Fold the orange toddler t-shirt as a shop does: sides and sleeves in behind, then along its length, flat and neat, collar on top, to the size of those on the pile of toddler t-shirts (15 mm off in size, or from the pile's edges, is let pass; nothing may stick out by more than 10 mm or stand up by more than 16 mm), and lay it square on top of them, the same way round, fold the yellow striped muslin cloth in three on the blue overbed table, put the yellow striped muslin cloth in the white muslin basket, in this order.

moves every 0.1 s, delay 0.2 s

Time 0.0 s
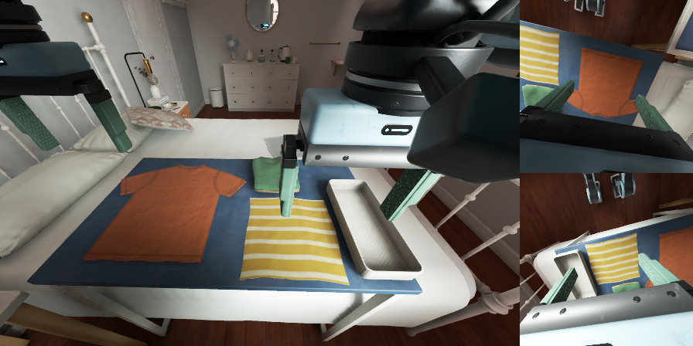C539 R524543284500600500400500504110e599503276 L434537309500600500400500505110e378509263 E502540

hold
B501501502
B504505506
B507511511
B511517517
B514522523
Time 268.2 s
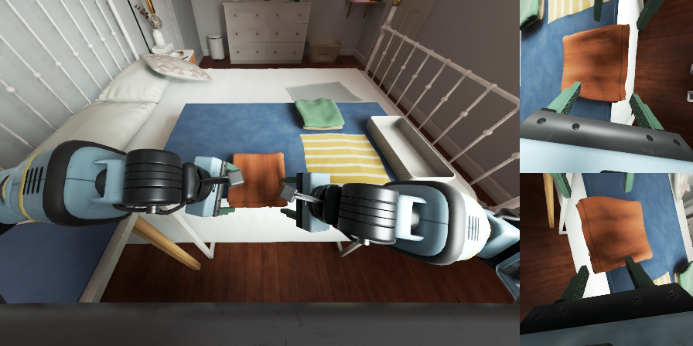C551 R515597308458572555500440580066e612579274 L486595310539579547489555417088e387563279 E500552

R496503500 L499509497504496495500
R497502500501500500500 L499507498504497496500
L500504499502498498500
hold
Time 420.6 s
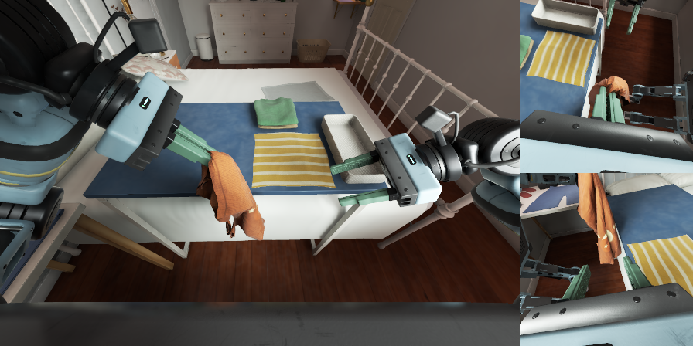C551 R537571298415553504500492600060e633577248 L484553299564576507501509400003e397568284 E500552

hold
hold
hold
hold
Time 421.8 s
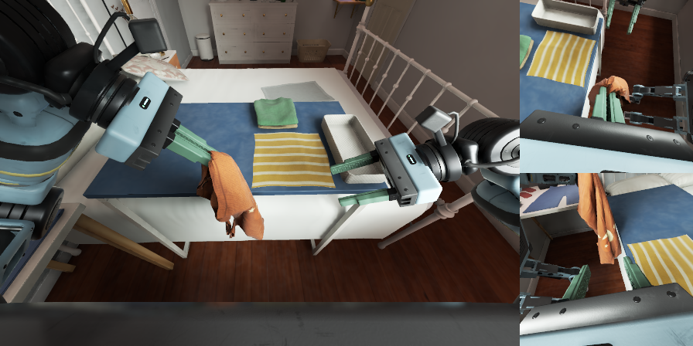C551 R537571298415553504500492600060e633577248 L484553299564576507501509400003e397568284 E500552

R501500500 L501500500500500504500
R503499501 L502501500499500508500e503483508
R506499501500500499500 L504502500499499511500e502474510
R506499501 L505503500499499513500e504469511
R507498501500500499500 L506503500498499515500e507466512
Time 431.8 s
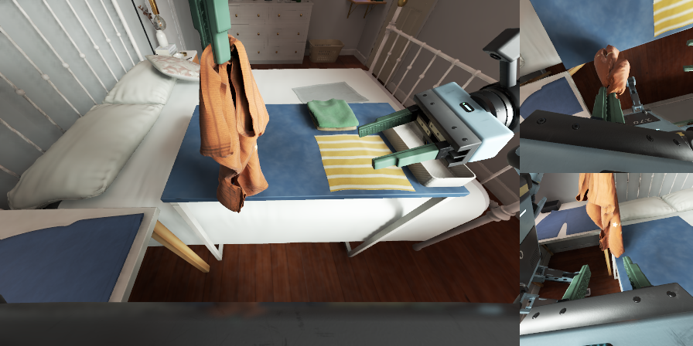C551 R544551304412547503499492600060e633571255 L489521309500600500587500451003e422493283 E500552

B527500500
L500501504 B542500500
B551500501
B553500501
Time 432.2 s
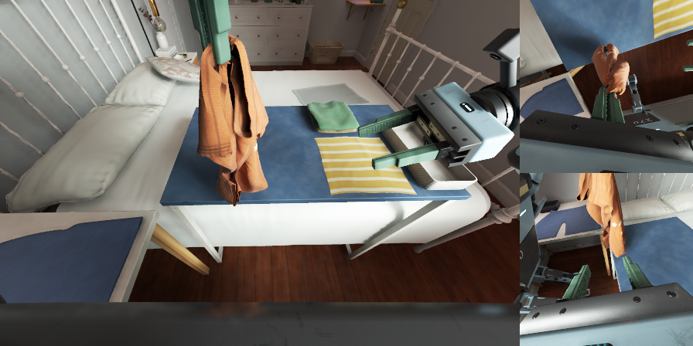C551 R544551304412547504499491600060e633571259 L489521309500600501587500450003e422494287 E500551

B549500500
B538500500
B522500500
hold
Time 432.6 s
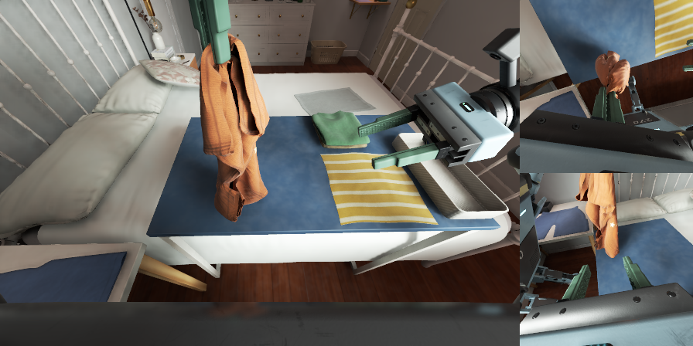C551 R544551304412547503499492600060e633571256 L489521309500600500587500451003e422493284 E500552

hold
hold
hold
hold
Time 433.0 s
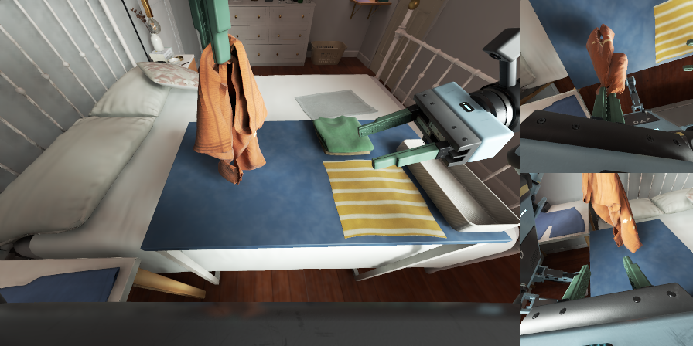C551 R544551304412547503499491600060e633571256 L489521309500600500587500450003e422493283 E500552

hold
hold
hold
hold
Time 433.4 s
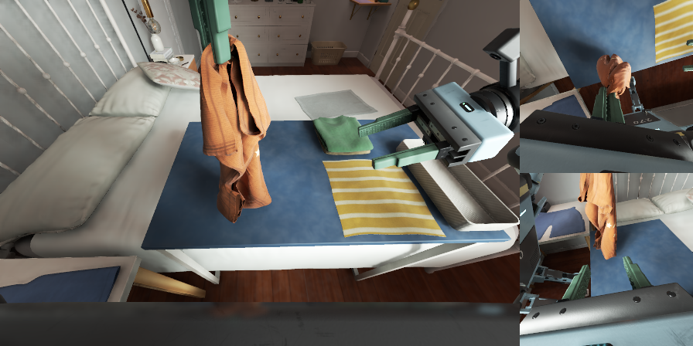C551 R544551304412547503499492600060e633571255 L489521309500600500587500451003e422493283 E500552

hold
hold
hold
hold
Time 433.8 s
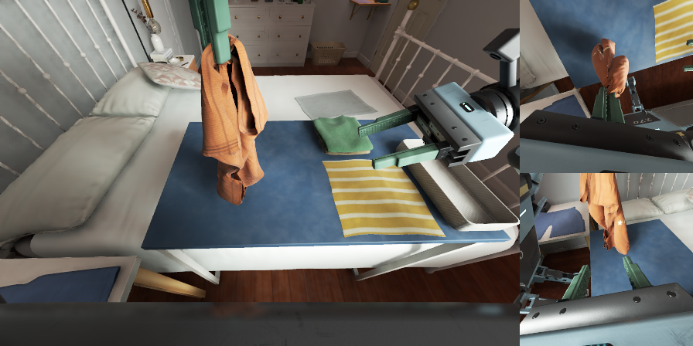C551 R544551304412547503499492600060e633571255 L489521309500600500587500451003e422493283 E500552

hold
hold
hold
hold
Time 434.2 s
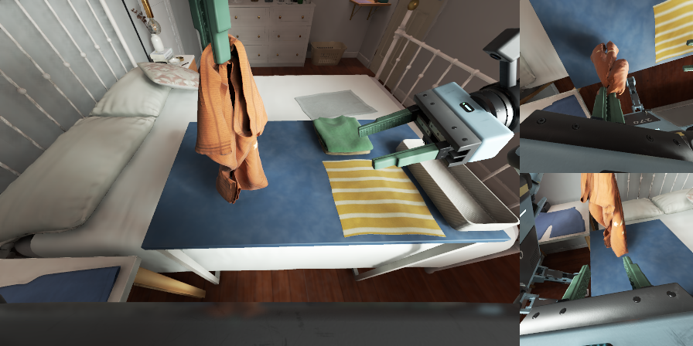C551 R544551304412547503499492600060e633571255 L489521309500600500587500451003e422493283 E500552

hold
hold
hold
hold
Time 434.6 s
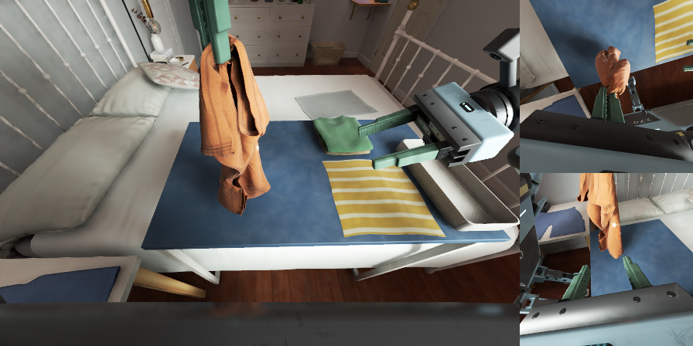C551 R544551304412547503499492600060e633571255 L489521309500600500587500451003e422493283 E500552

hold
hold
hold
hold
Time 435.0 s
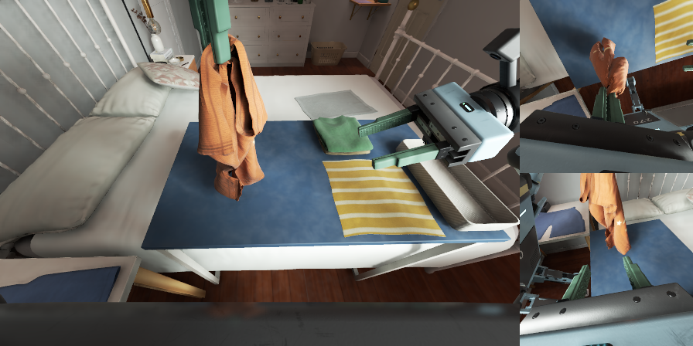C551 R544551304412547503499492600060e633571255 L489521309500600500587500451003e422493283 E500552

hold
hold
hold
hold
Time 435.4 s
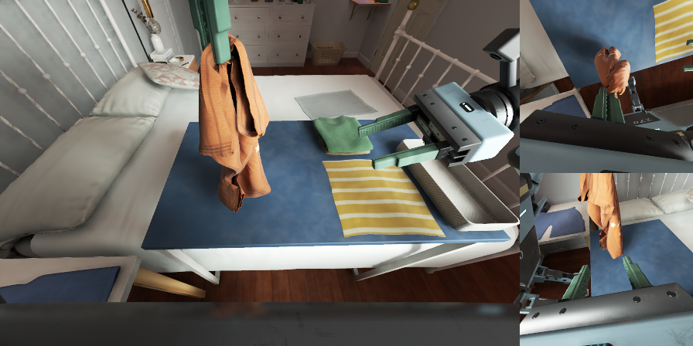C551 R544551304412547503499492600060e633571255 L489521309500600500587500451003e422493283 E500552

hold
hold
hold
hold
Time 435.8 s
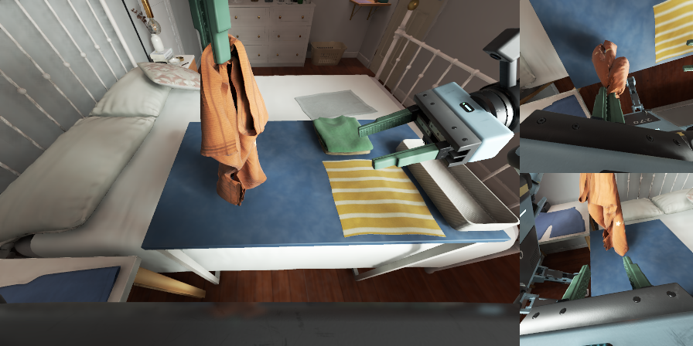C551 R544551304412547503499492600060e633571255 L489521309500600500587500451003e422493283 E500552

hold
hold
hold
hold
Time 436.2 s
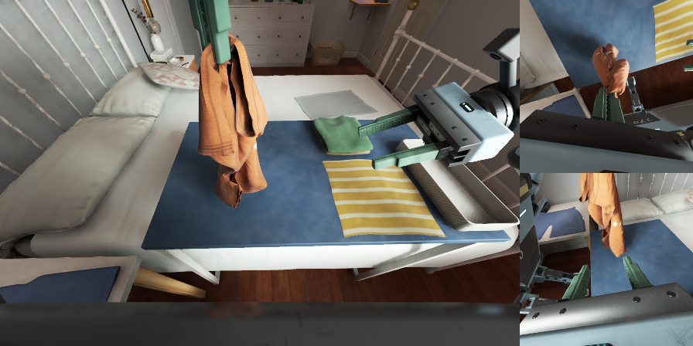C551 R544551304412547503499492600060e633571255 L489521309500600500587500451003e422493283 E500552

hold
hold
hold
hold
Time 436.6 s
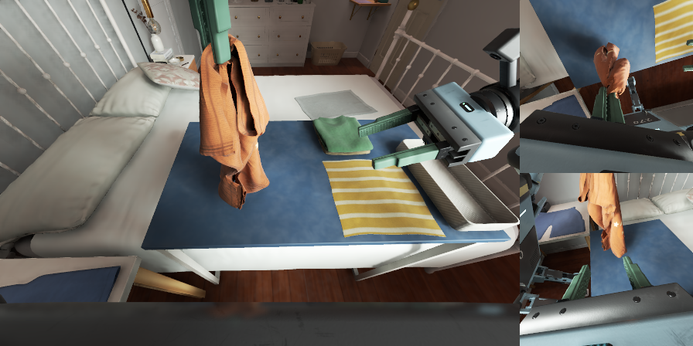C551 R544551304412547503499492600060e633571255 L489521309500600500587500451003e422493283 E500552

hold
hold
hold
hold
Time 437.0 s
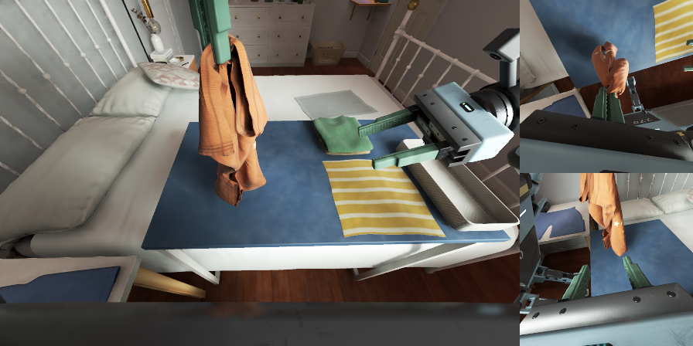C551 R544551304412547503499492600060e633571255 L489521309500600500587500451003e422493283 E500552

hold
hold
hold
hold
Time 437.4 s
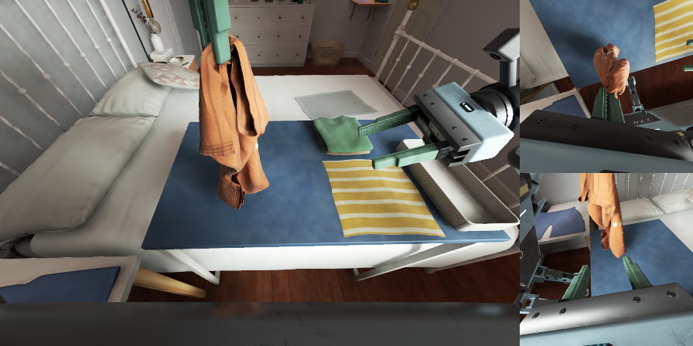C551 R544551304412547503499492600060e633571255 L489521309500600500587500451003e422493283 E500552

hold
hold
hold
hold
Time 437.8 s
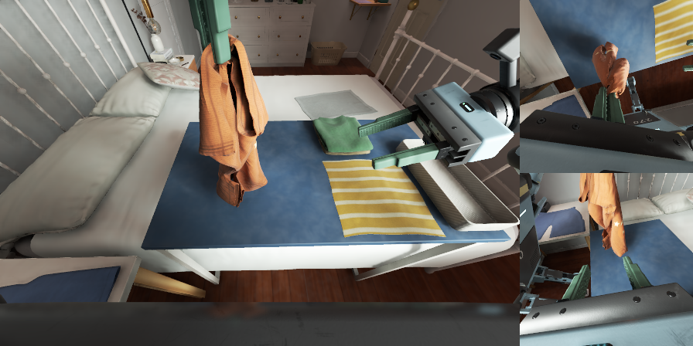C551 R544551304412547503499492600060e633571255 L489521309500600500587500451003e422493283 E500552

hold
hold
hold
hold
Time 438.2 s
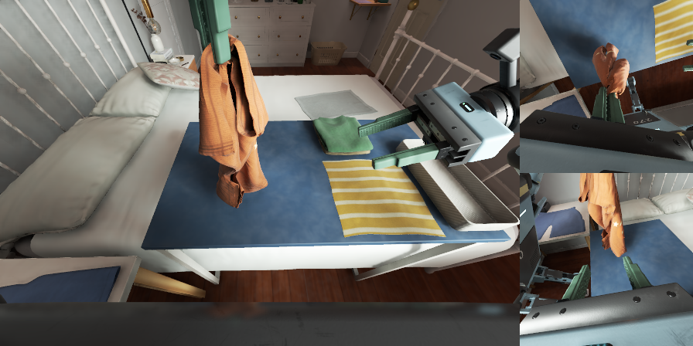C551 R544551304412547503499492600060e633571255 L489521309500600500587500451003e422493283 E500552

hold
hold
hold
hold
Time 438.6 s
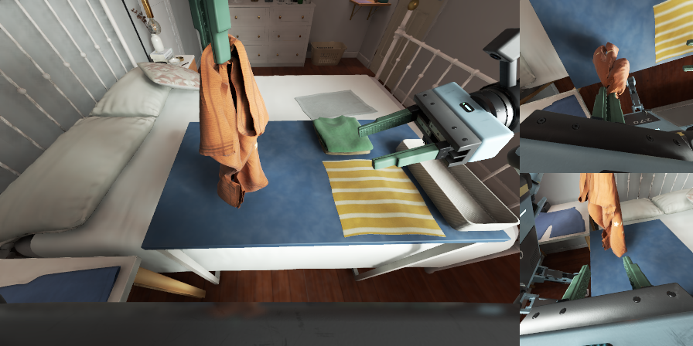C551 R544551304412547503499492600060e633571255 L489521309500600500587500451003e422493283 E500552

hold
R498499501500500500494 L500500500500497500500
R497498502500500501500 L500500500500494500500
R496498502499500502494 L500500500500492500500
R495498502 L500500500500491500500
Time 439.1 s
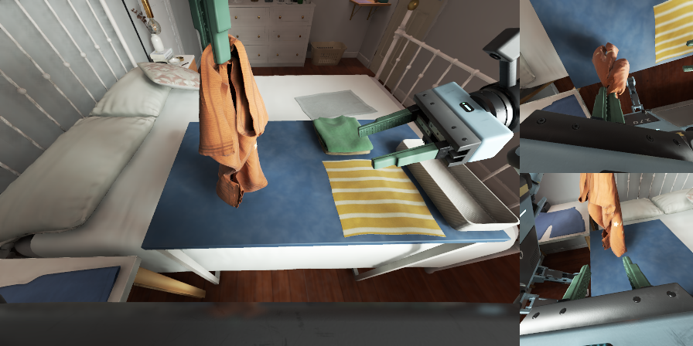C551 R544551305412547503499492600054e632571256 L489521309500600500588500453003e422493283 E500552

R494497503500500501494 L500500500500490500500
R494496504500500502500 L500500500500489500500
R493496504499500502494 L500499500500487500500
R493496504499500502500 L500499500500486500500
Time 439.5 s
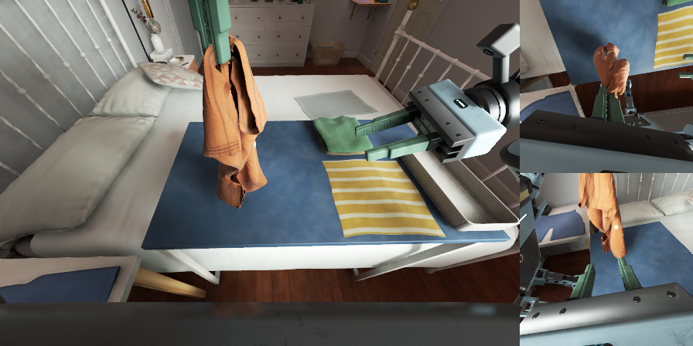C551 R541549306411545503499492600042e630572258 L489521309500600500594500466003e422492282 E500552

R492496504499500503494 L500500500500485500500
R492496505499500503500 L500500500500485500500
R491496505499500503500 L500500500500484500500
R491495505 L500500500500483500500
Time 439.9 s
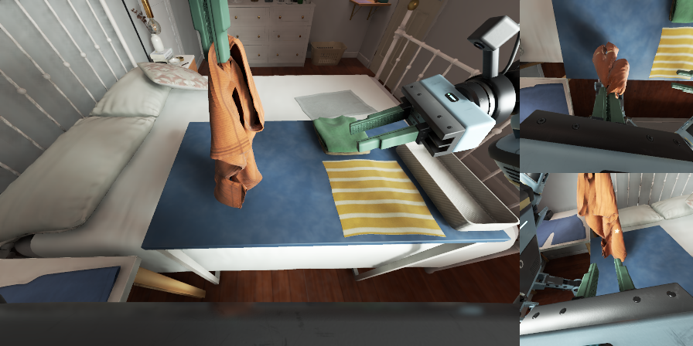C551 R538548307409542502500494600030e628573261 L489521309500600500599500487003e421491281 E500552

R491495505499500502500 L500500500500483500500
R491495506499500503500 L500499500500483500500
R491495506499500504500 L500500500500482500500
R490495505499500503500 L500500500500482500500
